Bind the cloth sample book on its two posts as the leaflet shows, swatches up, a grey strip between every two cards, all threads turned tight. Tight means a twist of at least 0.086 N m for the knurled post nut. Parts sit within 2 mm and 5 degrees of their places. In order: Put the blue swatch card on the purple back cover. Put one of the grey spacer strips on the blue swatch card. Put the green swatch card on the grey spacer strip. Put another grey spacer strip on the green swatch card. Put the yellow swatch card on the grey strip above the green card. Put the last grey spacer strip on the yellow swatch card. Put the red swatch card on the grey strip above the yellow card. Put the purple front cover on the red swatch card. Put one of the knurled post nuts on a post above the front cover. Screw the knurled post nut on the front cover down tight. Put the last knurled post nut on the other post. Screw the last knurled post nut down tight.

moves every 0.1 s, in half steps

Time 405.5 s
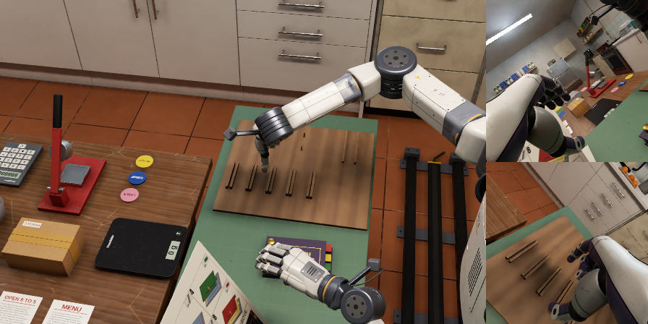C545 R499789540500600500488500599047t516504623i515590624m507544574r490540566l479539559e578729546 L506781445444572541557569456060t515491624i521415625m504416625r487415622l473413609e559803342

hold
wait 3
R502498499
hold
R502498499
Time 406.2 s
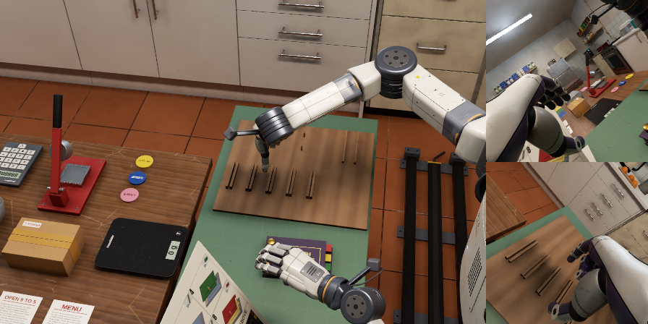C545 R499789540500600500488500599047t516504623i515590624m507544574r490540566l479539559e578729546 L506781445444572541557569456060t515491624i521415625m504416625r487415622l473413609e559803342

hold
hold
hold
hold
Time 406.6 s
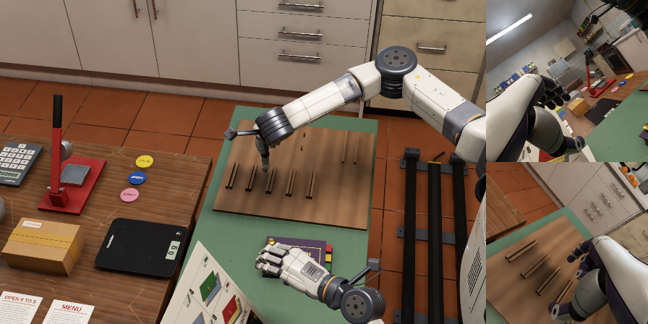C545 R499789540500600500488500599047t516504623i515590624m507544574r490540566l479539559e579729546 L506781445444572541557569456060t515491624i521415625m504416625r487415622l473413609e559803342

hold
hold
hold
hold
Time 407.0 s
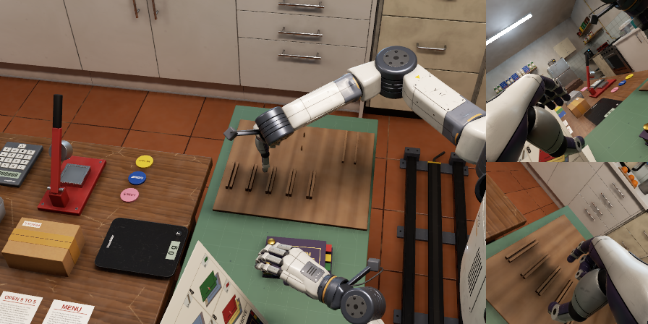C545 R499789540500600500488500599047t516504623i515590624m507544574r490540566l479539559e579729546 L506781445444572541557569456060t515491624i521415625m504416625r487415622l473413609e559803342

done
